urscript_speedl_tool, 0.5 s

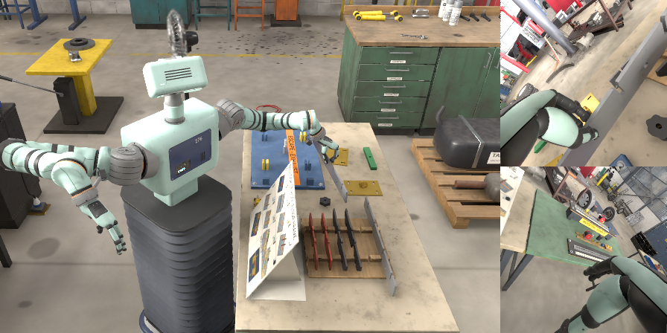R -353 797 826, 0 100 0, 74 0 -67, 81, tips 13 -10 103, 18 89 104, 3 90 105. L 322 994 1484, 0 100 -1, -100 0 4, 0, tips 16 -33 105, 20 -46 104, 3 -44 102. Base. Camera 1151, 0 57 82, 100 0 0

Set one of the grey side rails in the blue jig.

speedl(in_tool([0.000, -0.002, 0.000, 0.00, 0.00, 0.00]), a=5) # right
rq_move(0) # right
set_thumb([0.000, 0.000, 0.000]) # right
set_index([0.000, 0.000, 0.000]) # right
set_middle([0.000, 0.000, 0.000]) # right
speedl(in_tool([-0.181, 0.151, -0.001, 0.00, 0.01, 0.01]), a=5) # left
rq_move(255) # left
set_thumb([0.000, 0.000, 0.000]) # left
set_index([0.000, 0.000, 0.000]) # left
set_middle([0.000, 0.000, 0.000]) # left
set_base([0.000, 0.000, 0.000])
